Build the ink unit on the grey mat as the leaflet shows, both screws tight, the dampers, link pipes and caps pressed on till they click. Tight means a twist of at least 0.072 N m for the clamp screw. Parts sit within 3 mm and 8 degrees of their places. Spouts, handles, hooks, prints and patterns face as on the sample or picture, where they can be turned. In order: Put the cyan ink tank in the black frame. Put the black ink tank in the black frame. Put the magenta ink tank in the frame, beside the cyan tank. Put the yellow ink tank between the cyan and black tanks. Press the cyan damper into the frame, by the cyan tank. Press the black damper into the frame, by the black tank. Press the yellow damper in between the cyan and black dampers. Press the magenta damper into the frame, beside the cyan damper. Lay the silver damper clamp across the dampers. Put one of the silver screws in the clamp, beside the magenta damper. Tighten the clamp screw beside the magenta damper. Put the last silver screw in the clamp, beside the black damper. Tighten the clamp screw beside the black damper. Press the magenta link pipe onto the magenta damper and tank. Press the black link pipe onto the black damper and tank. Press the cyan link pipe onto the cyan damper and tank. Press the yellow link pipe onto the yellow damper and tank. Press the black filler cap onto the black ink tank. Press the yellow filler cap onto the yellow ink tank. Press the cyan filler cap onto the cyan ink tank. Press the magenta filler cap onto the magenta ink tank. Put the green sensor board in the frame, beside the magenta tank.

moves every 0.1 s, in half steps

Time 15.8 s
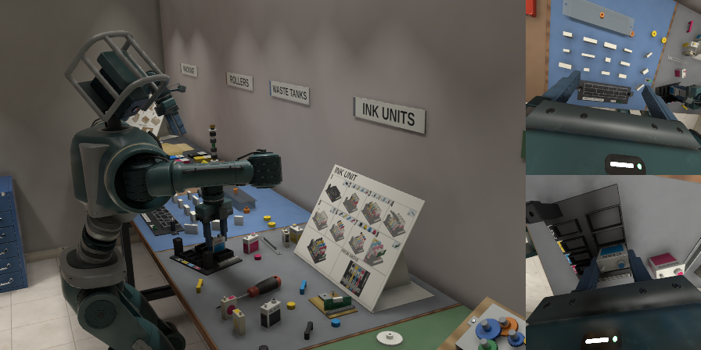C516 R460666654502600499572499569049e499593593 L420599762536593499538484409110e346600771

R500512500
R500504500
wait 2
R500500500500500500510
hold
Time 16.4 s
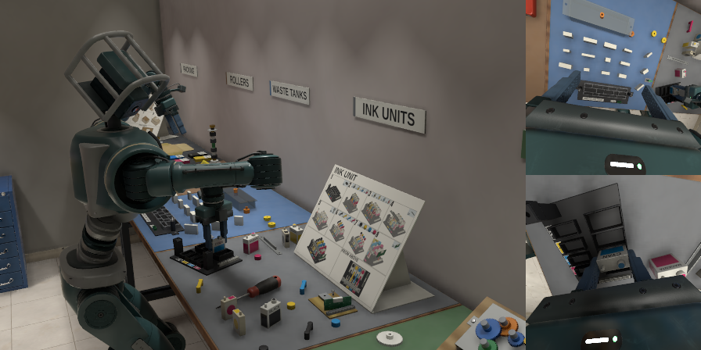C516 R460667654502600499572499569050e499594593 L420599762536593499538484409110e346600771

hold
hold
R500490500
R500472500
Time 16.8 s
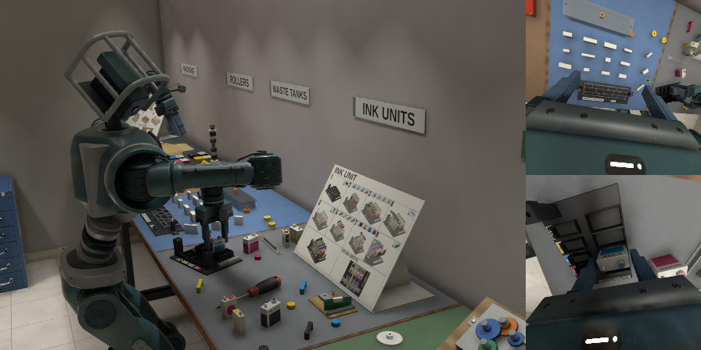C516 R460666654502600499572499569059e499594593 L420600762536593499538484409110e346600771

R506456489
R517446469
R531454445501498502500
R544474424e478484390
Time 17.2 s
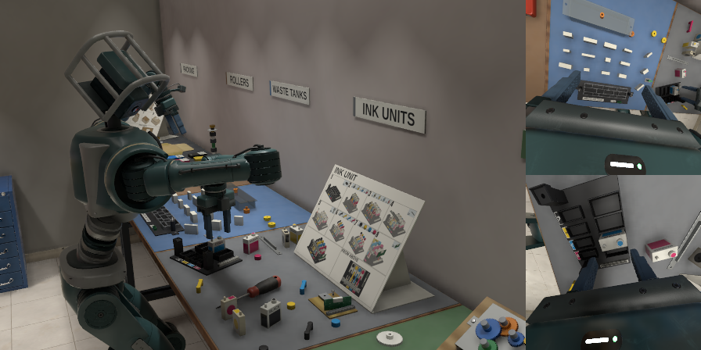C516 R463656648502600500572499569059e497588583 L420600762536593498538483409110e346600771

R550490413500498500500
R552496410500498500500
R552500408500498500505
R551500406500498500500
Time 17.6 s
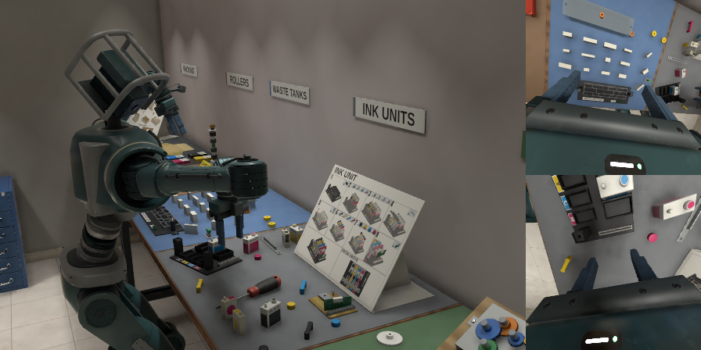C516 R474655628501600500571499570061e488589555 L420600762536593498538483409110e346600771

R549500407500498500500
R546500406
R546500404498498501500
R543500403500496500500
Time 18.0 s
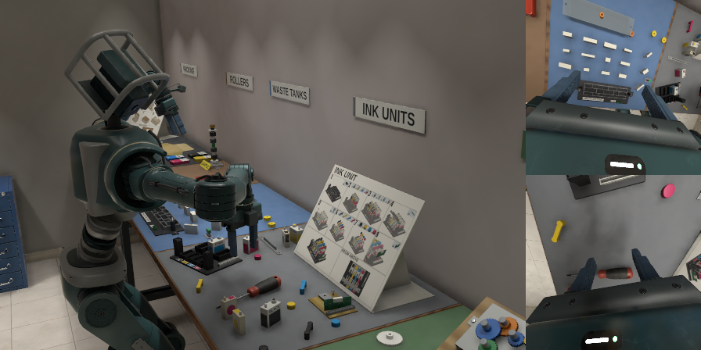C516 R484655608500600500570500571064e470593534 L420600762536593498538483409110e346600771

R540500402
R536500402499498498500
R533500401497498499500
R532500397e422524471
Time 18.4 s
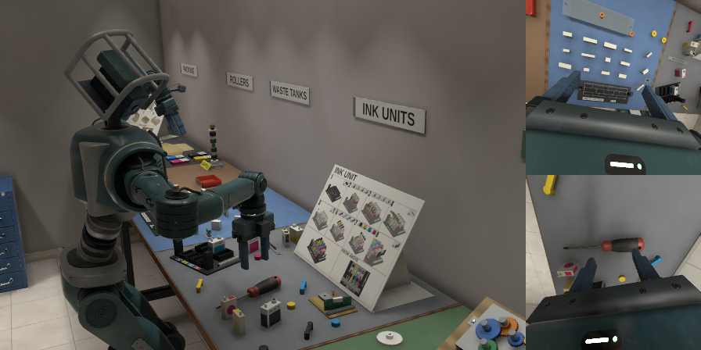C516 R492655587501600500569499572064e452597523 L420599762536593498538483409110e346600771

R530500398500496500500
R526502399
R524504400
R523506403498498501500
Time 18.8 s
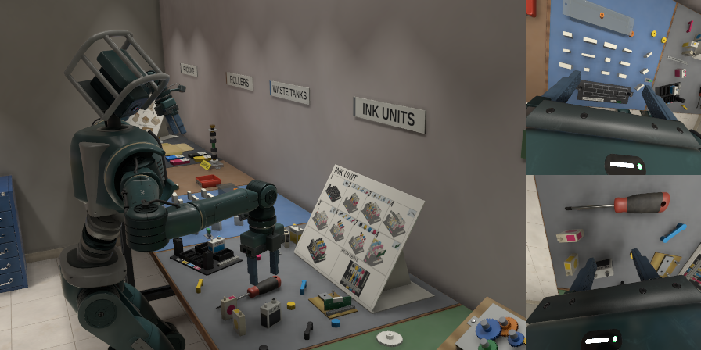C516 R497655565500600501568499574064e438601518 L420599762536593499538484409110e346600771

R521508419e472510495
R515514443e484510498
R510514467499498498500
hold
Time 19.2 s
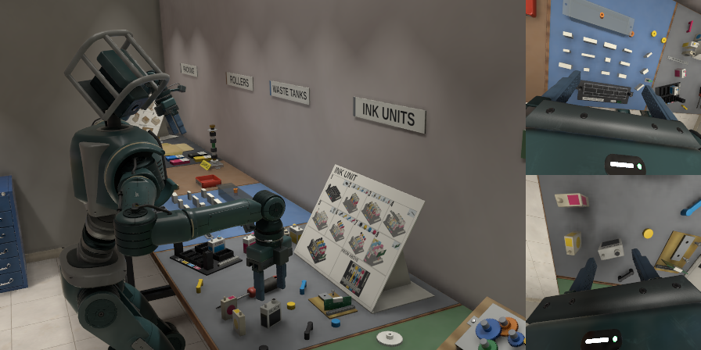C516 R501658552500600501567500574064e433603518 L420599762536593499538484409110e346600771

hold
hold
R500500500
R500502500
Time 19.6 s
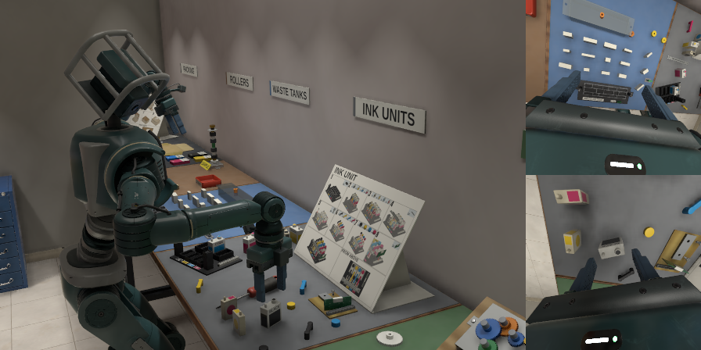C516 R501658551500600500566500575064e433603518 L420600762536593499538484409110e346600771

R497512499
R495526498500502500500
R496538500
R498540501
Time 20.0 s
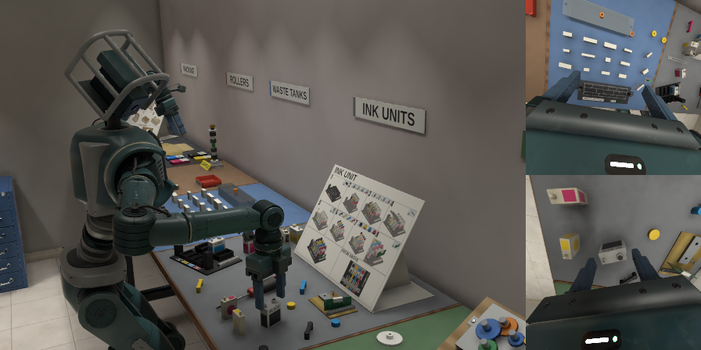C516 R500664551500600500567500574064e433602517 L420599762536593499538484409110e346600771

R500534500
R500524500
R500514500
hold
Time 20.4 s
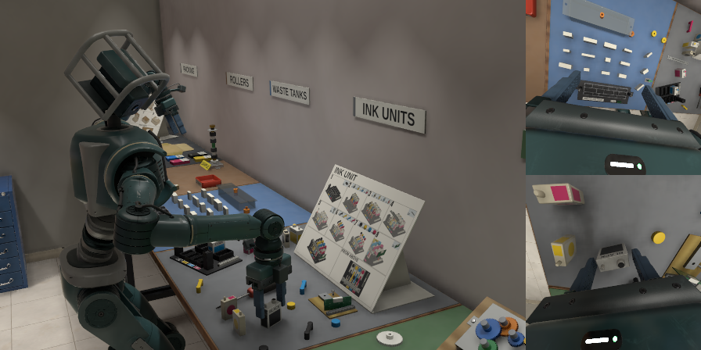C516 R500668551500600500567500574064e433602518 L420599762536593499538484409110e346600771

hold
R499500498500500500473
hold
hold
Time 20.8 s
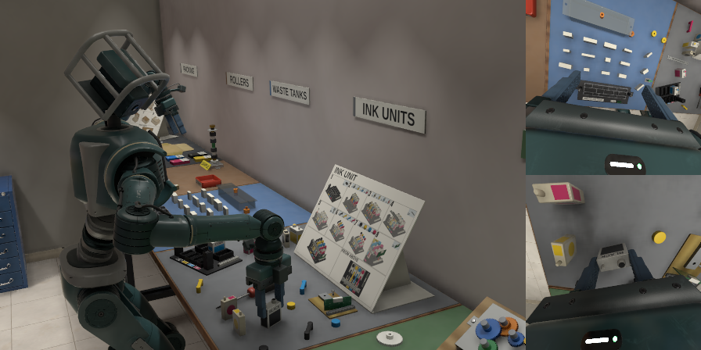C516 R500668551500600500567500574050e433602518 L420599762536593499538484409110e346600771

hold
hold
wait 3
R501478502
R500456504e498506501
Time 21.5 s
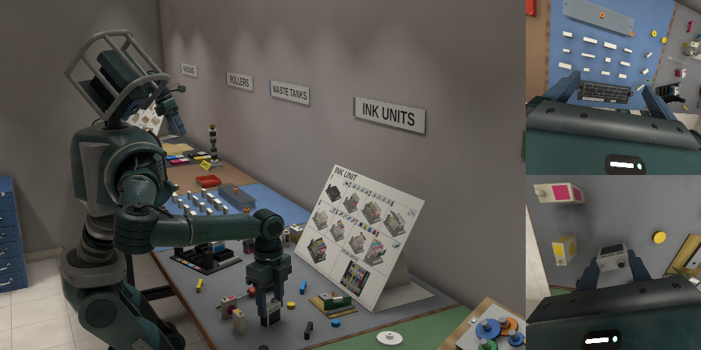C516 R500667551500600500567500574049e433602517 L420599762536593499538484409110e346600771

R497432519e500506500
R492420536500502500500e510504502
R486426563e527500506 L500500500
R481444587
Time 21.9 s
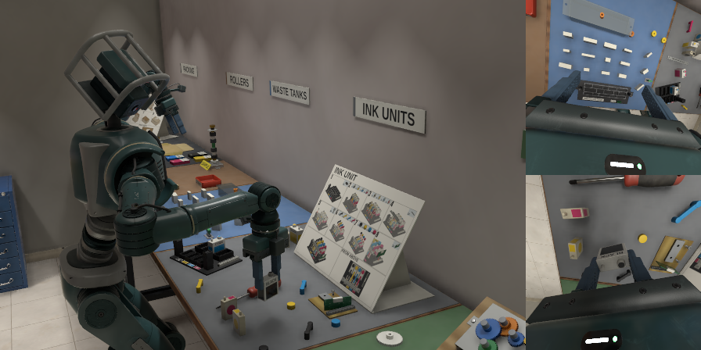C516 R498652558500600500568499574049e435603518 L420599762536593499538484409110e346600771

R478468601501502502500
R474488607501502502500
R474498607500502500500
R473500608
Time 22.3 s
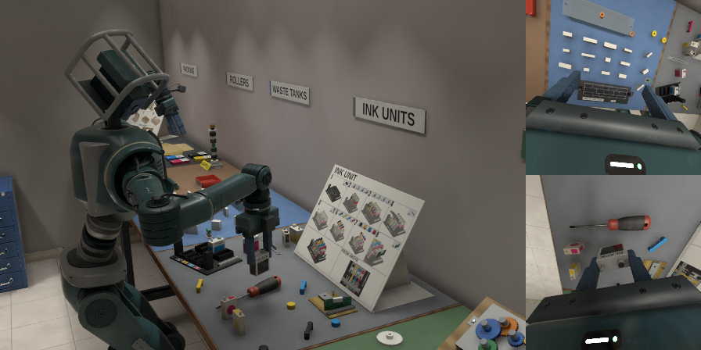C516 R493648581500600499569500573049e448598521 L420600762536593499539484409110e346600771

R470500607503502501500
R465500606
R461500606500502500500
R458500605500502500500e593472569
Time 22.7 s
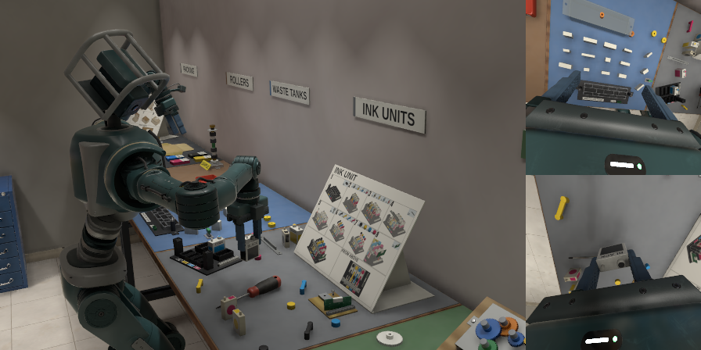C516 R486647604501600500569500572049e467593531 L420600762536593499539484409110e346600771

R454500600e588468582
R451498598503504501500e581468591
R446500597e577470602
R445500596500502500500
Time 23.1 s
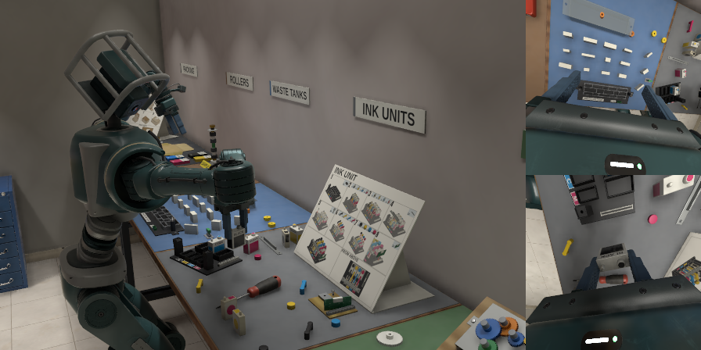C516 R476647625501600500571499571049e485586551 L420600762536593499539484409110e346600771

R442500593500502500500
R438500592
R436500593
R438500592500502500500e525484638
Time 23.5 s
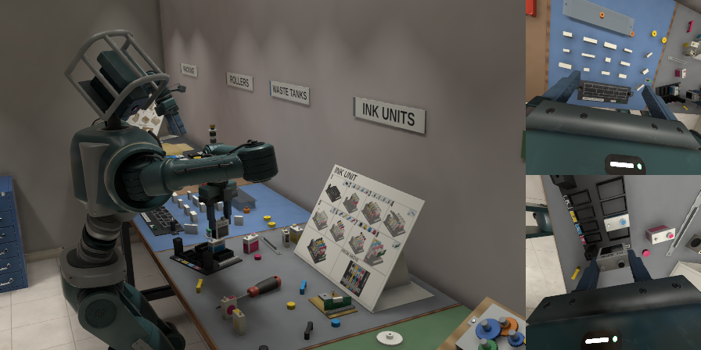C516 R463648645501600500571499570049e496583579 L420599762536593499539484409110e346600771

R440502589e511484630
R444506583502502499500
R457512562
R472516541501502502500
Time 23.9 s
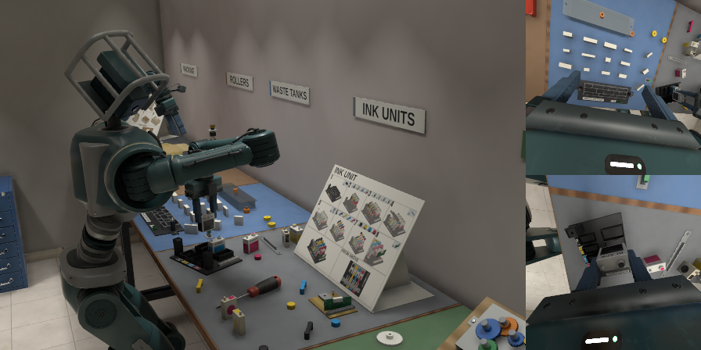C516 R451649662501600500572499569049e497581604 L420600762536593499539484409110e346600771

R487512521
hold
R500500500
hold
R499502498
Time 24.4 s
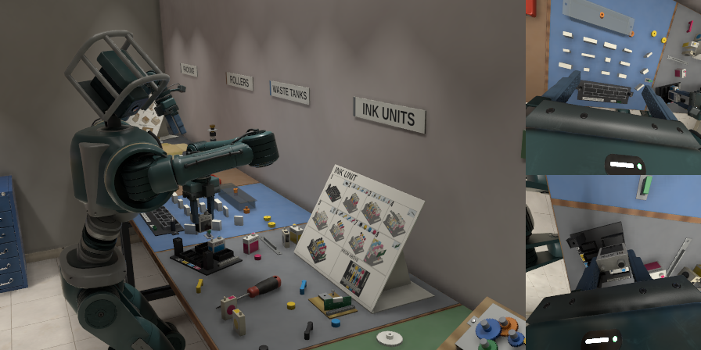C516 R449650665500600500573500569049e496582607 L420600762536593499538484409110e346600771

R499514498
R498530501502500499500
R498544501
R500548500
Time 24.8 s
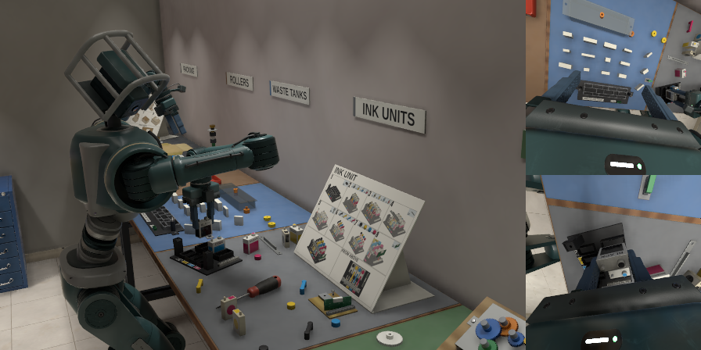C516 R449656665501600501573499569049e497585608 L420600762536593499538484409110e346600771

R502540499
R500528500
R498522501
R500522500
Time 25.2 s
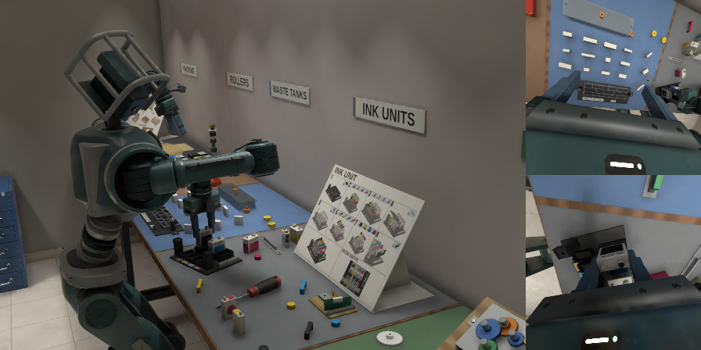C516 R449663665501600501573499569049e497590609 L420600762536593499538484409110e346600771

R500520500
R500518500
R500512500
hold
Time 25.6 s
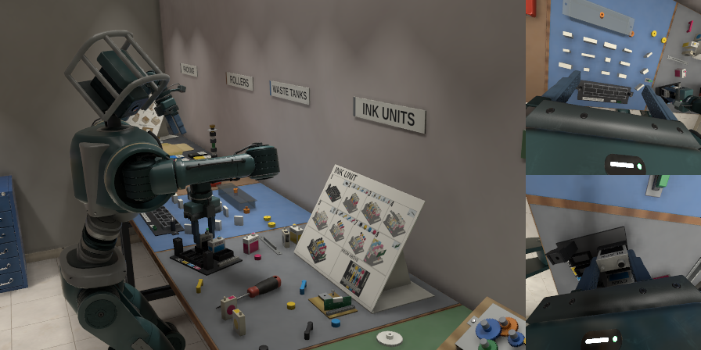C516 R449667664501600501573499569049e497592610 L420600762536593499538484409110e346600771

hold
R500500500500500500510
R500500500500500500509
hold
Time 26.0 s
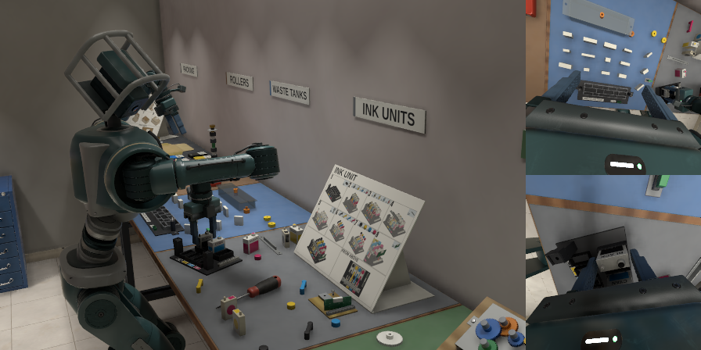C516 R449667665501600501573499569058e497592610 L420600762536593499538484409110e346600771

hold
R500496500
R500480500
R506462499
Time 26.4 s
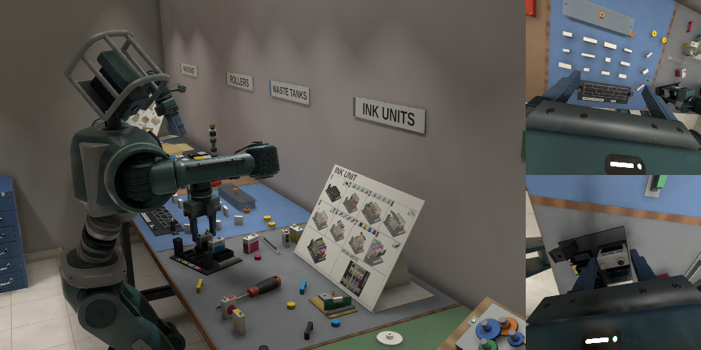C516 R449664665501600501573499569058e497591610 L420600762536593499538484409110e346600771

R533454496500498500500
R563460495500494500500
R591478493500492500500e506482434
R605494491498492501500e504492435
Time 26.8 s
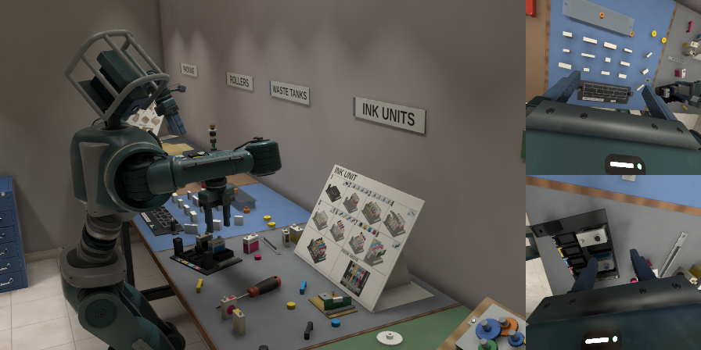C516 R464657663501600501570499572058e498586600 L420599762537593499538483409110e346600771

R609500490498492501500e501500443
R603502490500494500506
R582502493500494500500
R559504494
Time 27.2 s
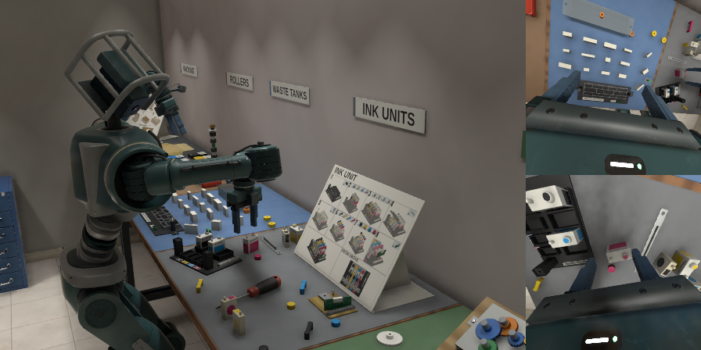C516 R483658661500600500566500575064e498587589 L420600762536593499538484409110e346600771

R532502497
hold
hold
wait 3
R498500501
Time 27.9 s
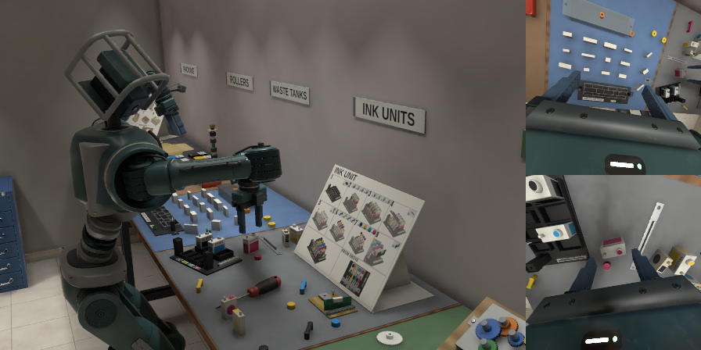C516 R486658661500600500566500575064e498588588 L420600762536593499538484409110e346600771

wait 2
R501500502
hold
R500502500
R500514500
